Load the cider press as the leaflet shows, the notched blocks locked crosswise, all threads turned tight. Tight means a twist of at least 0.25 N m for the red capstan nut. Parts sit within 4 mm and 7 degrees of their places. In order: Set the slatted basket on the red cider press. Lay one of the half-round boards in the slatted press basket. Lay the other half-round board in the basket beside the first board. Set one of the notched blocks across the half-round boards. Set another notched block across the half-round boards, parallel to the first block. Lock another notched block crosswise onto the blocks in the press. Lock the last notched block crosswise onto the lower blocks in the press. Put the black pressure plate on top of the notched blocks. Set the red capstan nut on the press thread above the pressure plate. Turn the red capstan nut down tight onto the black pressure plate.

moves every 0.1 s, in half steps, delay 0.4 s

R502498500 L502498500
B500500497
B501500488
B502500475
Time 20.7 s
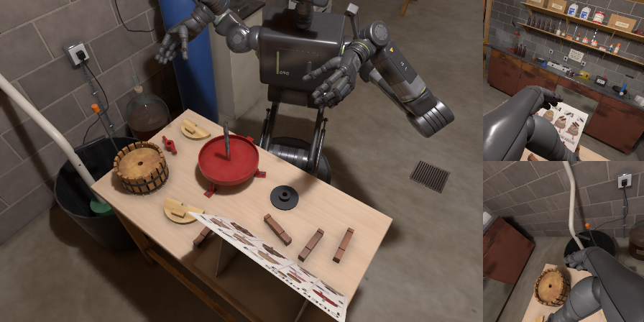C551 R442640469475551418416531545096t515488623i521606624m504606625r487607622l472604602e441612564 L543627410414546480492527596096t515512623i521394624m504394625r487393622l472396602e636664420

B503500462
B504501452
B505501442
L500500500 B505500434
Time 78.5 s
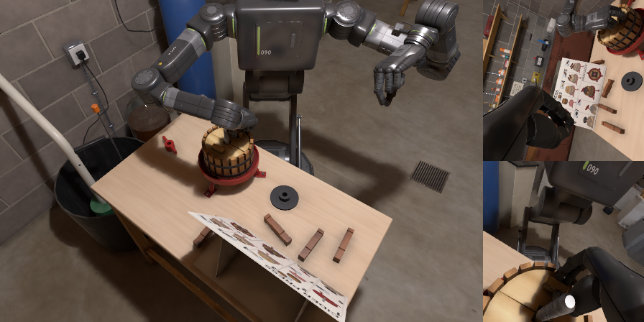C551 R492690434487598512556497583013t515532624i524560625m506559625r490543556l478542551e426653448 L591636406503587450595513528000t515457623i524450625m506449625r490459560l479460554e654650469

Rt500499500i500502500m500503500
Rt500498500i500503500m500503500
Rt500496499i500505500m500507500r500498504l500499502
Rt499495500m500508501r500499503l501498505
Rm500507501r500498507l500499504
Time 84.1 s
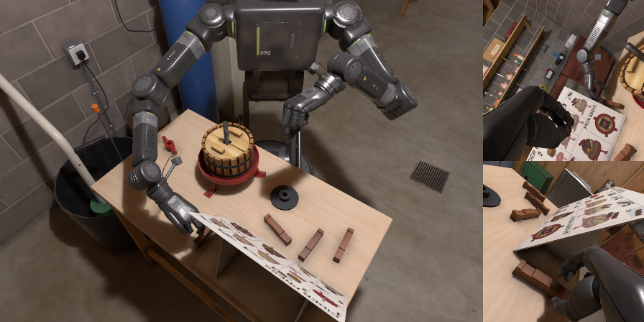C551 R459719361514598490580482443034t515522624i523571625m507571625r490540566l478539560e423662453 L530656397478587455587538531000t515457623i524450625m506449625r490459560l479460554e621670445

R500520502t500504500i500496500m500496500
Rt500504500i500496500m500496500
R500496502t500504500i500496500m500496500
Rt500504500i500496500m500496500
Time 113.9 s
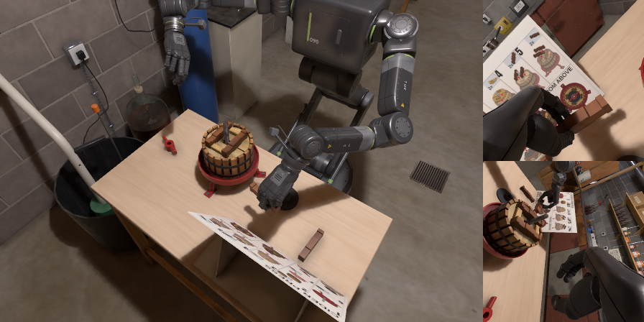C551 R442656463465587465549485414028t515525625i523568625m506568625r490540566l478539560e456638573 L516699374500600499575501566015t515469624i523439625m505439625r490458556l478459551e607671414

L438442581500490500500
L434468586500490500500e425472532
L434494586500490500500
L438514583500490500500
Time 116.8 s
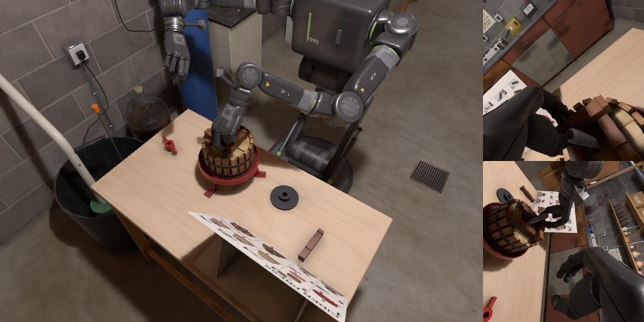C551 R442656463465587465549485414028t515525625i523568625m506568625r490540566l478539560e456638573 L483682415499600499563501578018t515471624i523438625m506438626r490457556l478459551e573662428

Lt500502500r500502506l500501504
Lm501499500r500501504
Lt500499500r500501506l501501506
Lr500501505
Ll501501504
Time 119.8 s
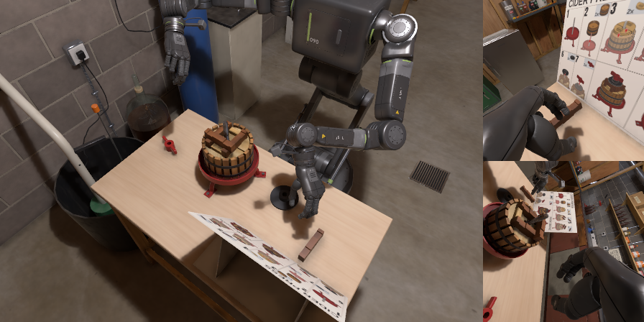C551 R442656463465587465549485414028t515525625i523568625m506568625r490540566l478539560e456638573 L540709368475594475444507583036t515479624i523428625m507428626r490460566l479461559e611686423

L516508488
L508502496500496500500
hold
hold
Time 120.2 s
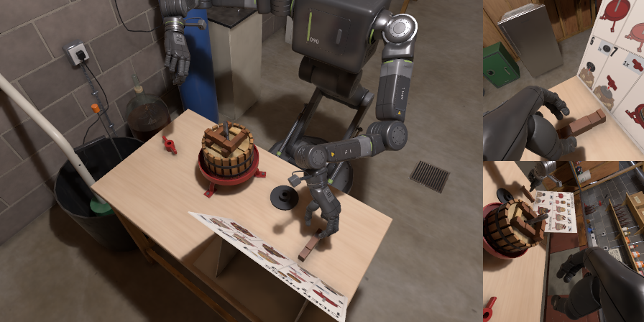C551 R442656463465587465549485414028t515525625i523568625m506568625r490540566l478539560e456638573 L552718358477594474425500567036t515479624i523428625m507428626r490460566l479461559e613687424

hold
L502512502t500498500i500501500m500501500
L502526502
L502538502
L502540502t500497500i500503500m500503500
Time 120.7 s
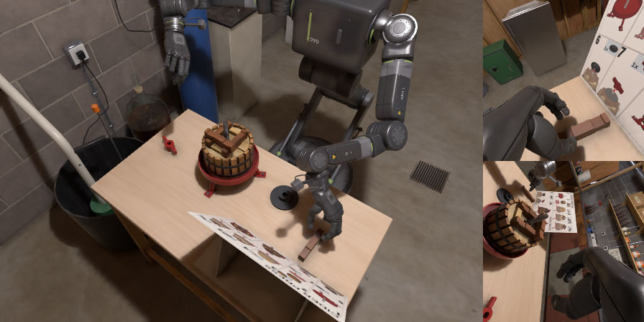C551 R442656463465587465549485414028t515525625i523568625m506568625r490540566l478539560e456638573 L553719357478594474423500564036t515479624i523428625m507428626r490460566l479461559e613687424

L502538502t500495500i500505500m500506500
L502530502i500505500
L500516500t500496500i500505500m500506500
Lt500496500i500505500m500506500
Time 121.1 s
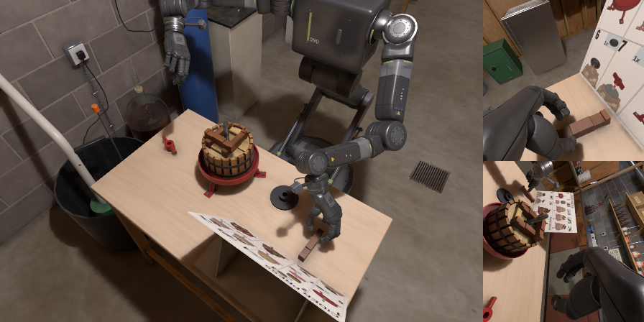C551 R442656463465587465549485414028t515525625i523568625m506568625r490540566l478539560e456638573 L553723357478594474423500564034t515477624i523429625m507429626r490460566l479461559e613689425

Lt500496500i500505500m500506500
Lt500496500i500506500m500506500
Lt500501500i500504500m500500499
Lt501491497i499504498m499504497r500500499l500500499
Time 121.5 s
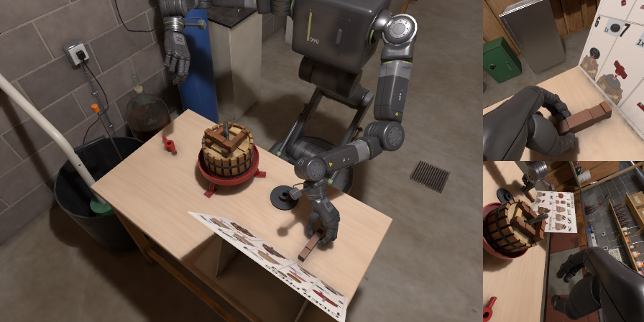C551 R442656463465587465549485414028t515525625i523568625m506568625r490540566l479539560e456638573 L553730357478594474424500564023t515472624i523434626m506435626r490460566l479461559e612690427

Lt502481494i499506497m499508496r500500497l500500498
Lt502475491i498509496m499511495l501500497
Lr500500497
Lt502478492i498511496r500500497l501499497
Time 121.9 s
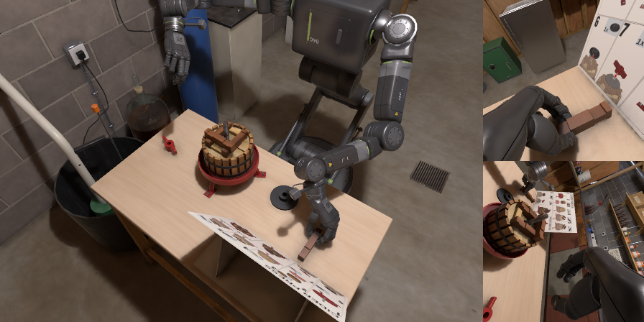C551 R442656463465587465549485414028t515525625i523568625m506568625r490540566l478539560e456638573 L553730357478594474424500564018t515472625i524439626m507439626r490460566l479461559e612690426

hold
L504490500r500500497l500500498
L504474500l500500498e506490488
L502452506500504500500r500499497l500500498
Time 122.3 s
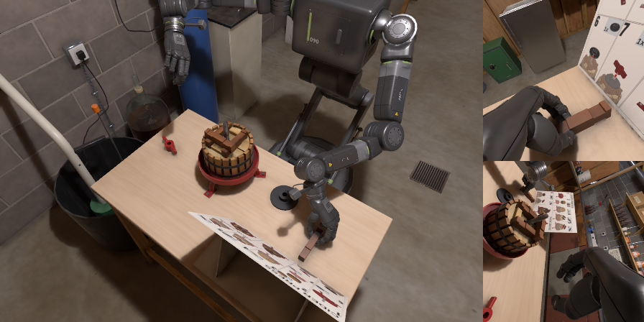C551 R442656463465587465549485414028t515525625i523568625m506568625r490540566l478539560e456638573 L553730357478594474424500564015t515469624i523439625m506440625r490460563l479461557e612690426

L498432518500508500500
L493424540500516500500
L488426568500528500500t501478492r499499498l500499499
L486434590500538500500
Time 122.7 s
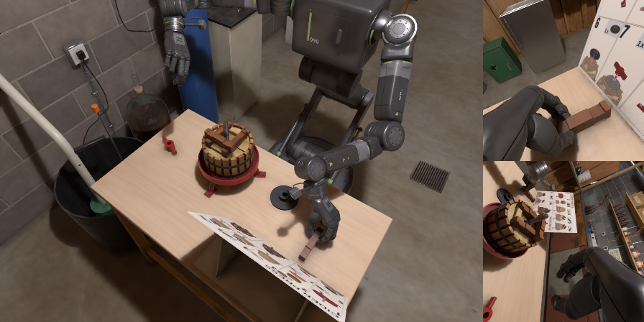C551 R442656463465587465549485414028t515525625i523568625m506568625r490540566l478539560e456638573 L553728357478594474423500564015t515469624i523439625m506440625r490460559l479461554e613690426

L484438598500542500500e536502499
L482440600502544500500r500498499l500499499
L482438598502544500500
L482438598500542500500
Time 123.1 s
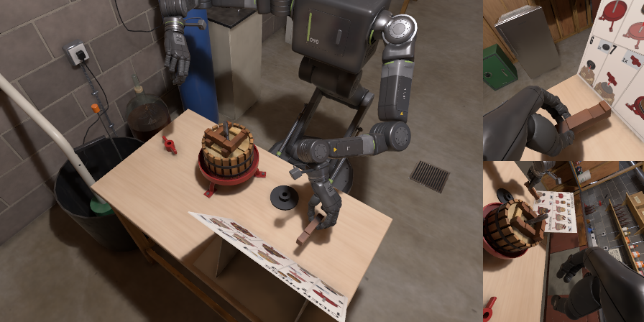C551 R442656463465587465549485414028t515525625i523568625m506568625r490540566l478539560e456638573 L551714364475594476431500573015t515469624i523439625m506440625r490459557l479460552e617689424

L482438600500544500500
L480438602500544500500e490488490
L474436599500546500500e489462472
L464438593500546500500e479450463
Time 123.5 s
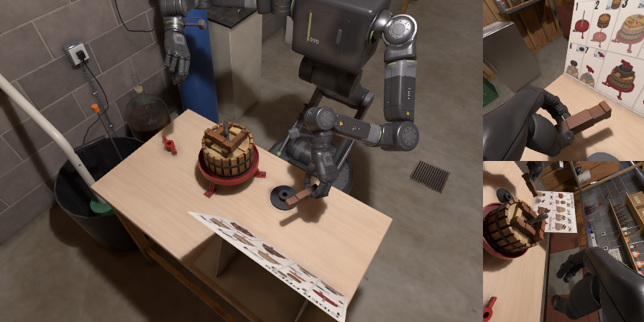C551 R442656463465587465549485414028t515525625i523568625m506568625r490540566l478539560e456638573 L548702384470594484455500590015t515469624i523439625m506440625r490457556l478459551e623689424

L452440589500550500500e463454469
L436446580502552500500e453448471
L418450568502552500500e447434469
L405458550500550500500e443440477
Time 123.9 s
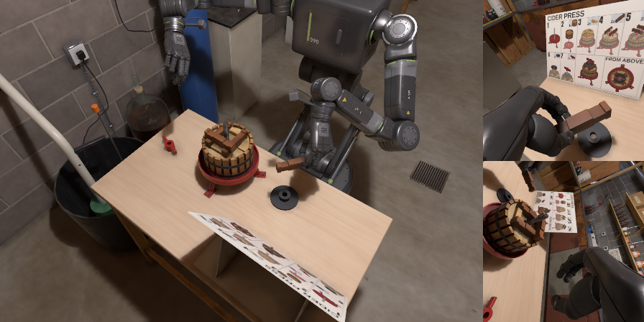C551 R442656463465587465549485414028t515525625i523568625m506568625r490540566l478539560e456638573 L543690405467594493484501599015t515469624i523439625m506440625r490457556l478459551e621686421

L395468533500548502500e436460492
L387474521502546502500
L382476513502546502500
L390486509500542502500
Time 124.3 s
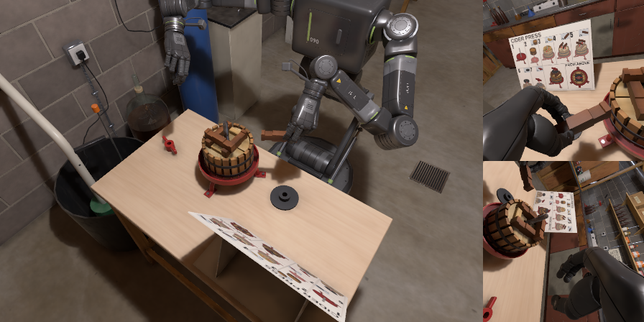C551 R442656463465587465549485414028t515525625i523568625m506568625r490540566l478539560e456638573 L530679421467594505519502598015t515469624i523439625m506440625r490457556l478459551e613675415

L404498506500534502500
L432512504500524502500e461506521
L466524501500512504500
L492524500
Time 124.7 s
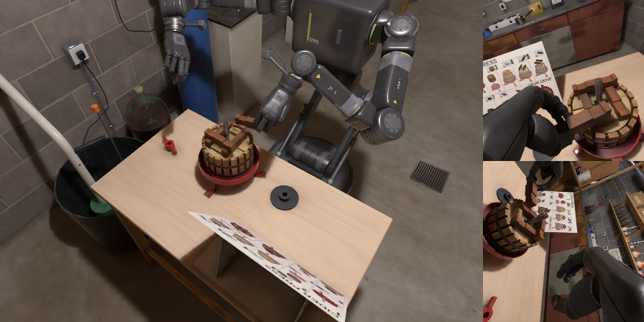C551 R442656463465587465549485414028t515525625i523568625m506568625r490540566l478539560e456638573 L508674427471594516550501587015t515469624i523439625m506440625r490457556l478459551e599667415

L504514498
hold
hold
hold
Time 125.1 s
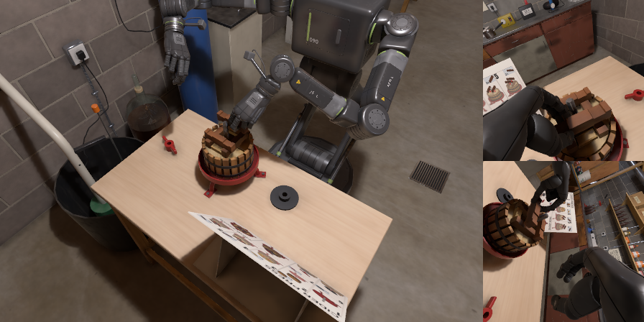C551 R442656463465587465549485414028t515525625i523568625m506568625r490540566l478539560e456638573 L493676429474594521565501576015t515469624i523439625m506440625r490457556l478459551e591667418

L502502500t500480493m500510496
L502506500498498502500t500481494i499510497m500509497
L504510500t500482494i499509497
L504510500t501483495
L504510500t501484495i499508497m500509496
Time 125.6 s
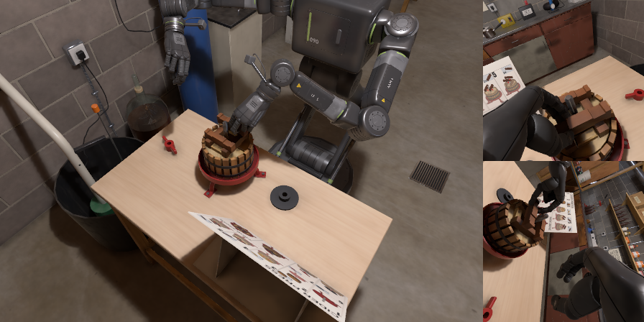C551 R442656463465587465549485414028t515525625i523568625m506568625r490540566l478539560e456638573 L493678428473594521565502576015t515469624i523439625m506440625r490457556l478459551e592669419

L502510500t501485496i499507498m500508497
L502508500t501486496
L502506500i500506498m499507497
Lt501487496
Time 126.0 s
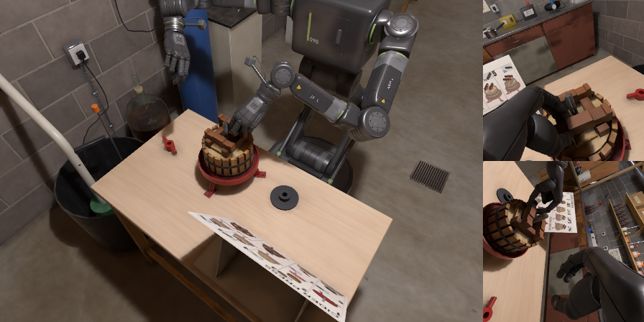C551 R442656463465587465549485414028t515525625i523568625m506568625r490540566l478539560e456638573 L493680428472594520564503577015t514469624i523439625m506439626r490457556l478459551e592670419

Li499505498
L504500500m500506498
Lt501486496i499506498
Lt501484495i499508498m500508497
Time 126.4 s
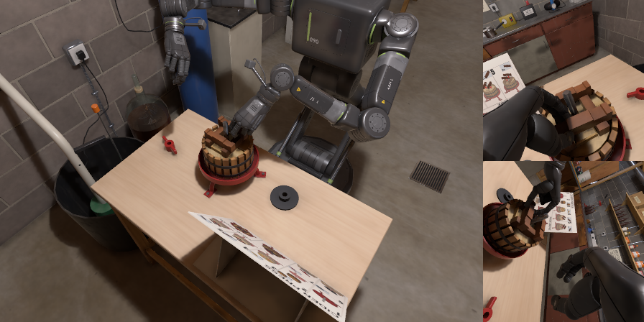C551 R442656463465587465549485414028t515525625i523568625m506568625r490540566l478539560e456638573 L493682428472594520564503577015t514469624i523439625m507439626r490457556l478459551e593671419

Lt500492498i500504499m500504499
Lt499500500i499500500m499500500
L502498502t500501500i500499500m499499500
Lt500502500i500498500m500498500
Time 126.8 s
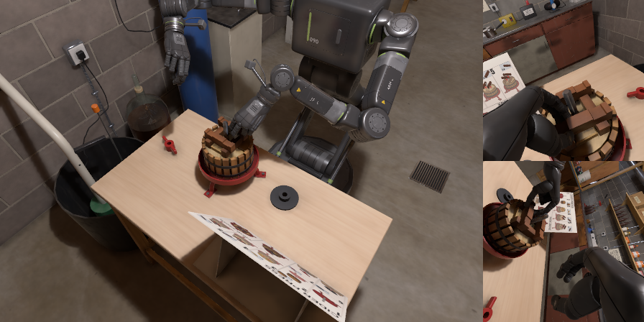C551 R442656463465587465549485414028t515525625i523568625m506568625r490540566l478539560e456638573 L493682428472594520564503577016t515469624i524439625m507439626r490457556l478459551e593671419

Lt500502500i500498500
Lt500503500i500497500m500497500
Lt500504500i500496500m500493500r500502504l500501503
Lt501502500m500495500r500501503
Li500497500r500502507l501502506
Lr500501504
Lr500500504l500500503
Lr500500502l500500502
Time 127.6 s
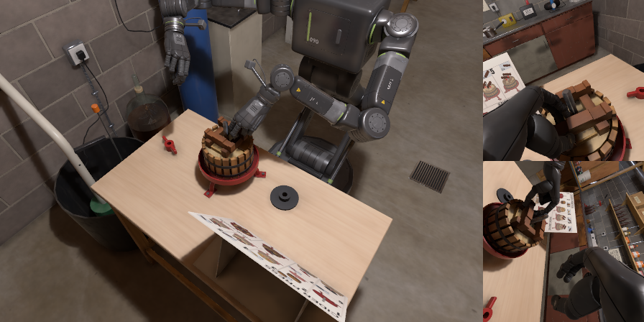C551 R442656463465587465549485414028t515525625i523568625m506568625r490540566l479539560e456638573 L493682428472594520564503577025t514474624i523434625m506434626r490457557l478459551e593671419

Lm500500499r500500502
hold
Lr500501501l501500501
L504494500r500501501
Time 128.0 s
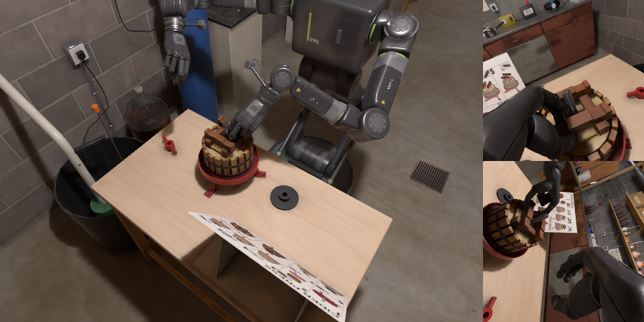C551 R442656463465587465549485414028t515525625i523568625m506568625r490540566l478539560e456638573 L493682428472594520564503577028t515475624i523432625m506432626r490459563l478461557e593671420

L504480500r500501501
L504464498500502500500t500503500i500497500m500497500
L510446492496510500500t500509500i500492500m500491500
L522440485490522498500t500513500i500488500m500487500
L539466473480540496500i500490500
L549504463472554493500
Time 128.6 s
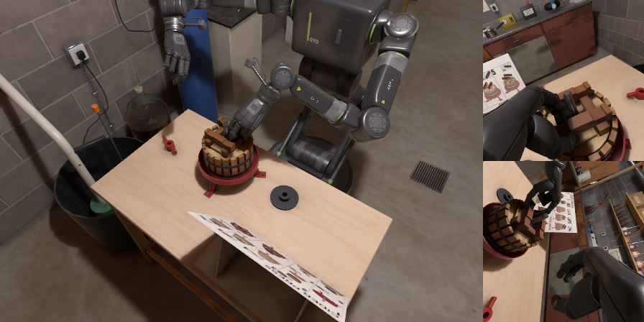C551 R442656463465587465549485414028t515525625i523568625m506568625r490540566l478539560e456638573 L494680428472594520564503577029t515475624i523431625m506432625r490460566l479461559e593671419

L555528457470562493500
L555534457470564493500
L555538459468564493500
L555542459468564493500
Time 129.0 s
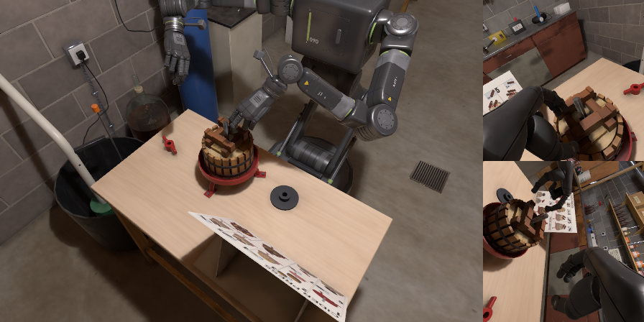C551 R442656463465587465549485414028t515525625i523568625m506568625r490540566l478539560e456638573 L499672424478596515578508562053t515487624i524419625m506419625r490460566l479461559e595665416

L555544461468564495500
L555548461470564497500
L553552463470566499500
L551554465472566501500
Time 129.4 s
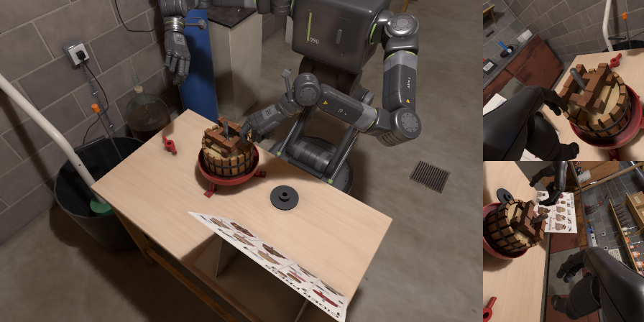C551 R442656463465587465549485414028t515525625i523568625m506568625r490540566l478539560e456638573 L510680415487599502597513520055t515488624i524418625m506418625r490460566l479461559e610665411

L549560467472566503500
L545564467474566505500
L545570469474568507500
L543570471476566507500
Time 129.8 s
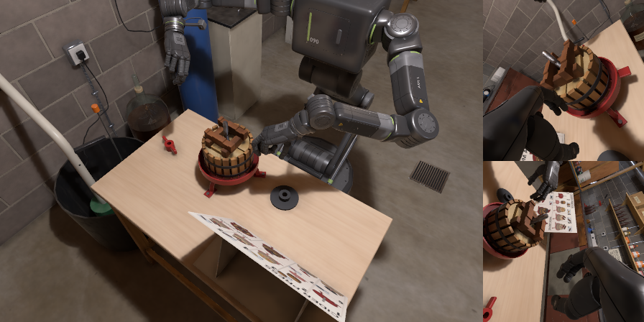C551 R442656463465587465549485414028t515525625i523568625m506568625r490540566l478539560e456638573 L520690407486598487596510473055t515488624i524418625m506418625r490460566l479461559e622666410

L537574477480556508500
L526574481486540506500
L514564490492522502500e498516508
L504542498
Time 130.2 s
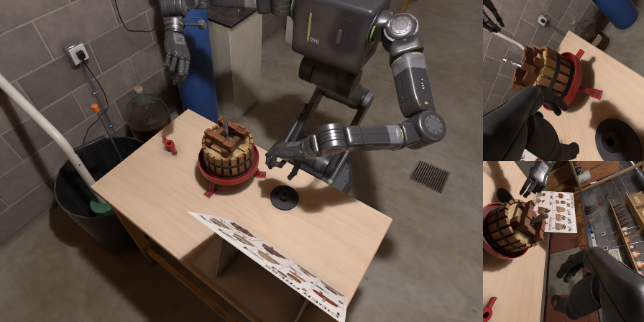C551 R442656463465587465549485414028t515525625i523568625m506568625r490540566l478539560e456638573 L528703400474594479573505432055t515488624i524418625m506418625r490460566l479461559e629670412

L500522500498502500500
hold
L502498500
hold
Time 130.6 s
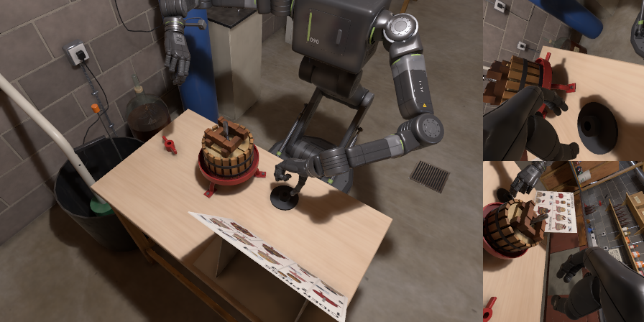C551 R442656463465587465549485414028t515525625i523568625m506568625r490540566l478539560e456638573 L532717397466592478555501416055t515488624i524418625m506418625r490460566l479461559e630674414

hold
L502512502t500499500i500502500m500502500
L502526502
L502538502
L502540502498498500500t500497500i500502500m500502500
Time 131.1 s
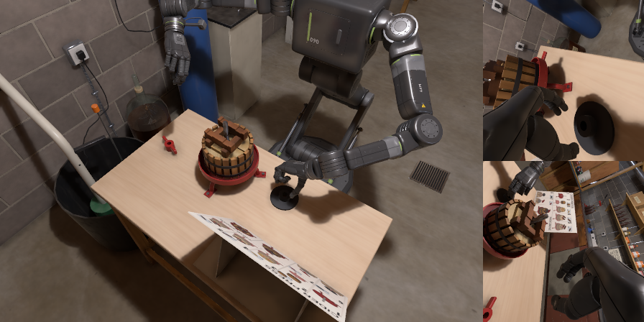C551 R442656463465587465549485414028t515525625i523568625m506568625r490540566l478539560e456638573 L532719397466591478554500416055t515488624i524418625m506418625r490460566l479461559e630675414

L502538502t500495500i500505500m500505500
L502528502t500495500i500505500
L502516500t500496500i500505500m500505500
Lt500496500i500505500m500504500
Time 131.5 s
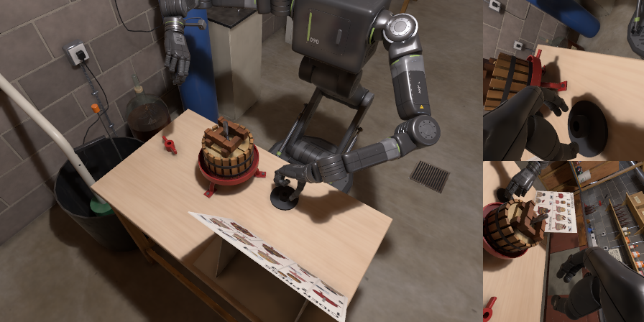C551 R442656463465587465549485414028t515525625i523568625m506568625r490540566l479539560e456638573 L532725397466591478555500416052t515487624i524420625m506420625r490460566l479461559e630676415

Lt500496500i500505500m500504500
Lt500501500i500505500m500504500
Li500506500m500504500
Li500506500m500504500
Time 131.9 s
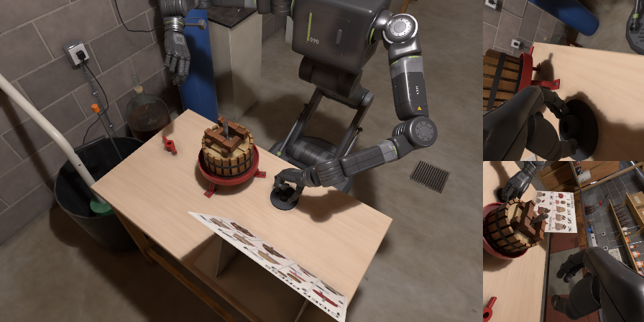C551 R442656463465587465549485414028t515525625i523568625m506568625r490540566l478539560e456638573 L532730397466591477555500417042t515482624i523425625m506426625r490460566l479461559e629679417

Li500503500m500504500
Lt500498500m500499500
Lt501487498i500507498m500504498r500500499l500500499
Lt502477495i499512496m500509496r500500497l500500497
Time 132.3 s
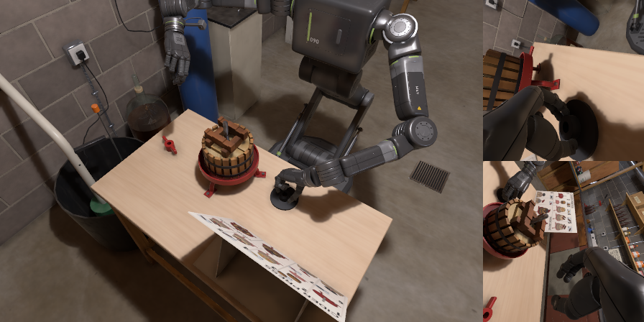C551 R442656463465587465549485414028t515525625i523568625m506568625r490540566l478539560e456638573 L532730397466591477555500417037t515482624i523430626m506430625r490460566l479461559e629679417

Lt502471492i498516495m499513495
L504490500r500500497l501500497
L504472500t502472492i498516495m499513495r500500497l501499498
L502444500l501499498
L500416500m500512496r500500497l500500498
L496400504
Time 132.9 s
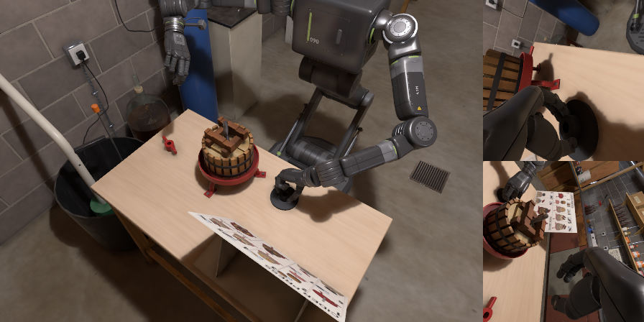C551 R442656463465587465549485414028t515525625i523568625m506568625r490540566l479539560e456638573 L532730397466591477555500417033t515480624i523432625m506432624r490460563l479461557e629679417

L490394510r500499497l500500498e495458478
L476396517e481458478
L461392525500498500500e464460479
L449390533m500513495r499499499l500499499e450462483
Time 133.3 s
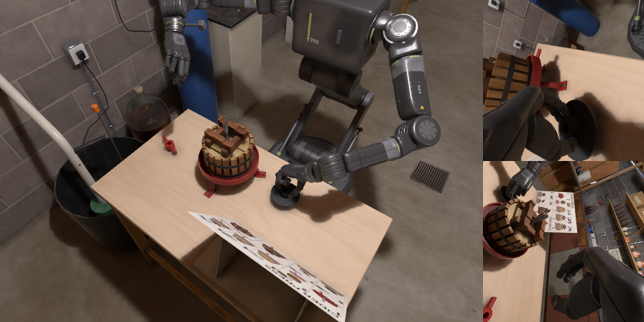C551 R442656463465587465549485414028t515525625i523568625m506568625r490540566l478539560e456638573 L532722397466591477555499417033t515480624i523432625m505432624r490460560l479460554e630676415

L443390537500496500500e442458485
L439392541500496500500e434454488
L439392541500496500500r500499499l500499499e430450492
L441392541e428448496
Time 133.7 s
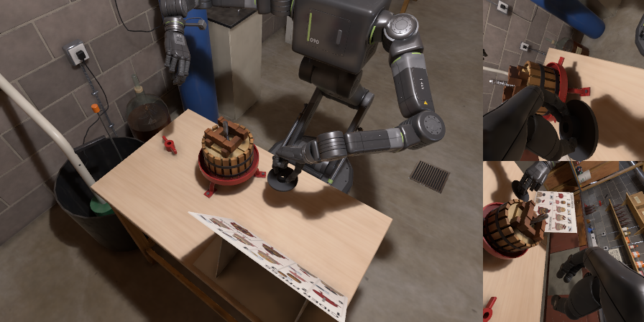C551 R442656463465587465549485414028t515525625i523568625m506568625r490540566l478539560e456638573 L528701400467591477556499417033t515480624i523432625m506432625r490459557l479460552e627668411

L439392541500496502500e424444500
L433404544500496502500e420444506
L421418550500496500500e414444516
L415452556500496500500
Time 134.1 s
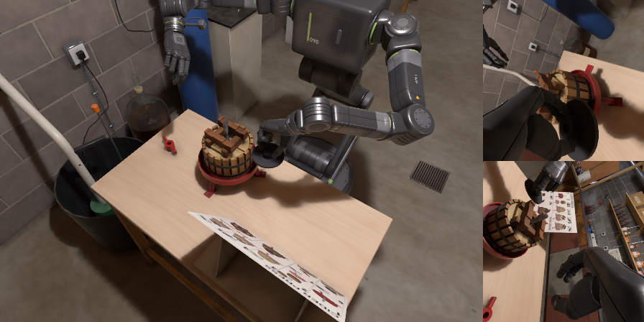C551 R442656463465587465549485414028t515525625i523568625m506568625r490540566l478539560e456638573 L515680408467591476558499418033t515480624i523432625m506432625r490458557l478459551e614659408

L413486556
L427510546500496502500
L447514535
L472508519
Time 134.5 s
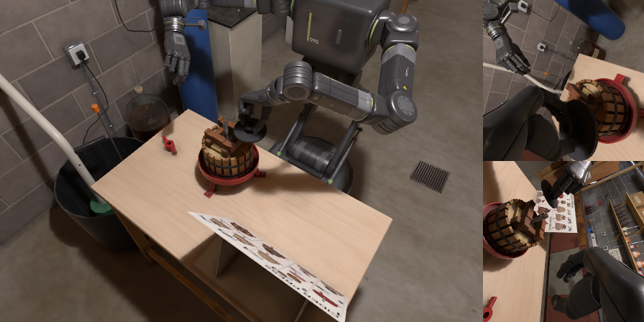C551 R442656463465587465549485414028t515525625i523568625m506568625r490540566l479539560e456638573 L501662416468592475560499420033t515480624i523432625m506432625r490458556l478458551e598648410

hold
hold
hold
hold
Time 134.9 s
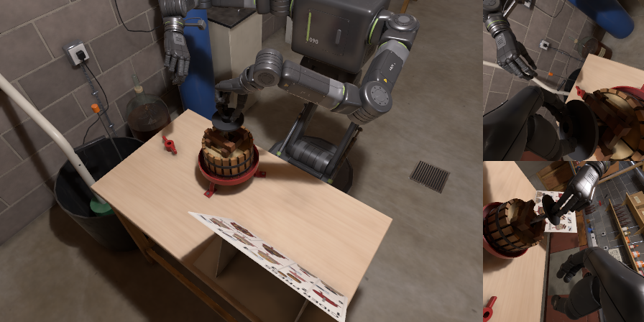C551 R442656463465587465549485414028t515525625i523568625m506568625r490540566l478539560e456638573 L485662426469592475562499421033t515480624i523432625m506432625r490458556l478458551e584645416

L502506502t501473493i499515496m500512496r500499500
L502516504498500498500t500476493i499514496m500511496
L504524502t500478495i498513497m500510497
L504524502t501480495i498511497m499509497
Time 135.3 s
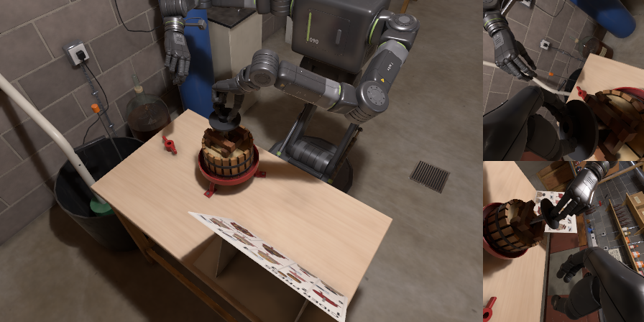C551 R442656463465587465549485414028t515525625i523568625m506568625r490540566l478539560e456638573 L484662427468591475562500421033t515480624i523432625m506432625r490458556l478458551e583646416

L504528500t501481496i498510497
L504530500t501483496m499508497
L504528500t501484497i499509498
L504524502t501483497
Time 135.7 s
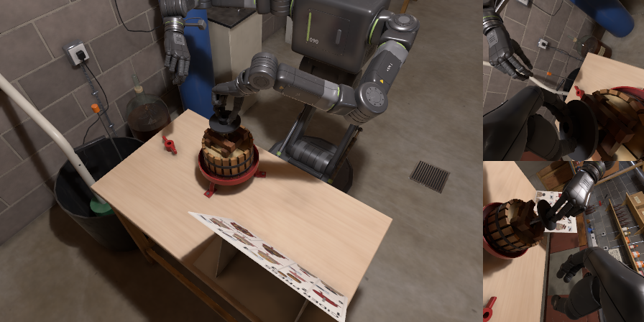C551 R442656463465587465549485414028t515525625i523568625m506568625r490540566l478539560e456638573 L483666427469592474562498421033t514480624i524433625m507432625r490457556l478458551e583647416

L504514502t501481496i498510498m500509497
hold
Lm500507497
Lt501481496
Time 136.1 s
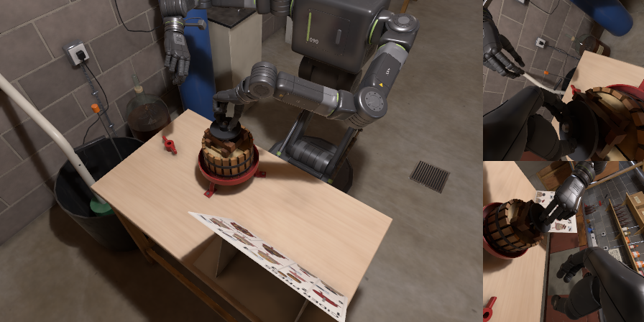C551 R442656463465587465549485414028t515525625i523568625m506568625r490540566l478539560e456638573 L483673427469592474562498421033t515480624i524433625m506432625r490457556l478458551e584651417

hold
L502500500t501491499i500505499m500503499
L502500500500500500500t500499500i501500500m500500501
Lt500501500i500499500m500499500
L504500500t500501500i499498500m500498500
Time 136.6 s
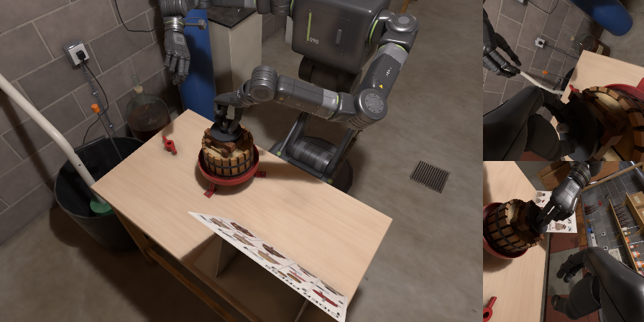C551 R442656463465587465549485414028t515525625i523568625m506568625r490540566l478539560e456638573 L484675427469592474562499421033t515481625i523433626m506433625r490457556l478458551e584653417

Lt500501500i499497500m500498500
Lt500502500i500496500m500497500
L502498500t500507500i500487500m500491500r500501502l500501503
Lt500505500i501485500m500491500r500502506
Lt500501499i501486499m500493500r500501505l501502506
Li501492499r500501503l500501503
Lr500500502l500500503
